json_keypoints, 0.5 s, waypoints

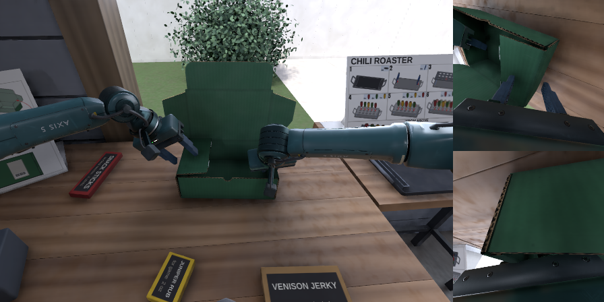R 583 -125 28, 56 -14 -81, -1 98 -18, 25. L 566 114 86, 28 -46 -84, 2 88 -47, 56. Base. Camera 113 0 450, 79 0 -61, 0 -100 0
{"right": {"points": [515.4, -108.1, 125.5, 583.2, -147.1, 31.7, 582.8, -102.9, 23.8]}, "left": {"points": [532.3, 168.7, 186.8, 567.4, 147.6, 67.7, 565.5, 80.4, 103.5]}, "base": [0.0, 0.0, 0.000]}

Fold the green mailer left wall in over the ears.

{"right": {"points": [514.9, -109.1, 111.6, 584.2, -147.2, 18.8, 583.7, -104.0, 11.1]}, "left": {"points": [520.6, 124.4, 178.7, 571.7, 130.3, 64.7, 570.7, 62.4, 82.4]}, "base": [-0.4, 0.1, 0.000]}
